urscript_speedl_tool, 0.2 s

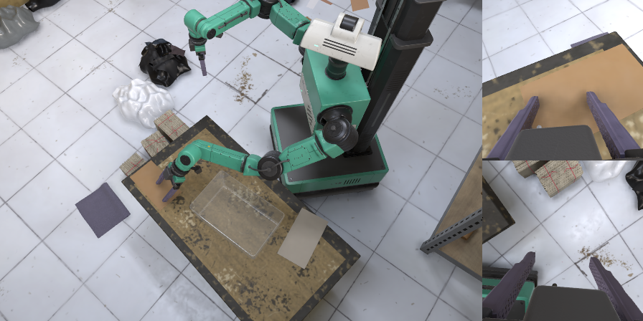R -202 1163 1040, 0 100 0, -12 0 99, 80. L -360 1301 531, -58 77 -26, -40 0 92, 70. Camera 1618, -3 89 45, 100 4 0

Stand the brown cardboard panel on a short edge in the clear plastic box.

speedl(in_tool([0.000, 0.001, 0.000, 0.00, 0.00, 0.00]), a=5) # right
rq_move(0) # right
speedl(in_tool([-0.013, 0.014, -0.011, -0.02, -0.02, 0.04]), a=5) # left
rq_move(32) # left
